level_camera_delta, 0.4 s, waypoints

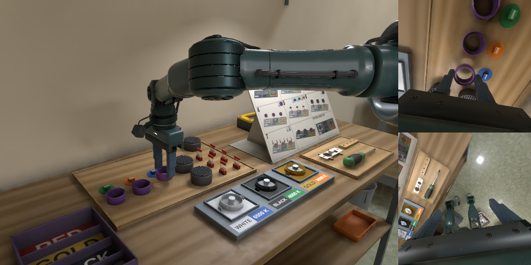R 714 136 836, 0 100 0, 100 0 -8, 110. L -86 396 739, 0 100 0, -65 0 76, 47. Base. Camera 447, 1 37 93, 100 -1 0

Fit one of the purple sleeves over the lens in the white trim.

R500500500 L555462463500500500495 B500500500
